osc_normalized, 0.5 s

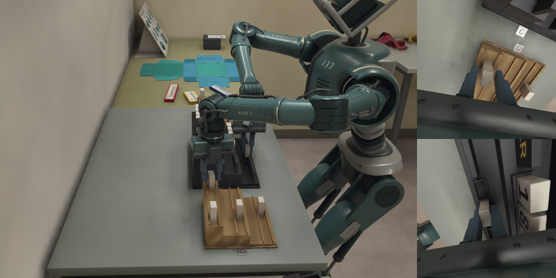R 353 35 48, 0 1 -100, 100 0 0, 15. L 491 307 107, 0 0 -100, -99 -15 0, 30. Base. Camera 559 1371 758, -5 -89 -45, -100 5 2

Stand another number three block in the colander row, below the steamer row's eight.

[0.000, 0.000, 0.000, 0.000, 0.000, 0.000, 0.49, 0.000, 0.000, -0.002, 0.014, 0.000, 0.000, 0.97, 0.000, 0.000, 0.000]
